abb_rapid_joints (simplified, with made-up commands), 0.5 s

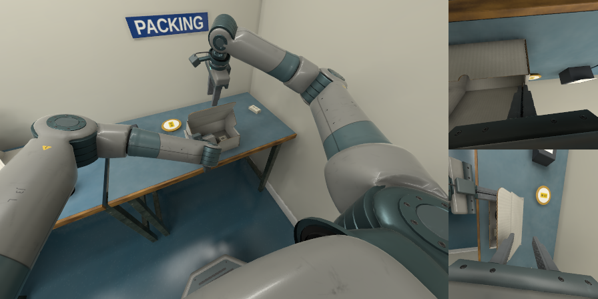R joints 85 43 -65 102 72 -98 -31, 699 -253 1073, 39 2 -92, 92 -9 39, 50. L joints 88 -5 -115 98 -155 93 122, 676 -127 909, 89 3 -45, -5 100 -4, 2. Torso joints 686. Base. Camera 127 -37 1410, 61 -29 -74, -43 -90 0
T_ROB_R: MoveAbsJ [85.1,42.5,-64.8,102.5,71.7,-98.4,-30.9], v10, fine, tool0;
T_ROB_R: g_MoveTo 49.8;
T_ROB_L: MoveAbsJ [87.8,-5.5,-115.5,98.3,-155.1,93.4,122.1], v10, fine, tool0;
T_ROB_L: g_MoveTo 2.1;
Set_torso [685.9];
Set_base [0.0,0.0,0.0];

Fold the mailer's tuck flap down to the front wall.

T_ROB_R: MoveAbsJ [84.9,37.2,-68.8,100.0,78.3,-102.4,-31.8], v150, fine, tool0;
T_ROB_L: MoveAbsJ [87.5,-5.7,-115.6,97.7,-154.9,93.5,122.1], v10, fine, tool0;
T_ROB_L: g_MoveTo 0.0;
Set_torso [689.2];
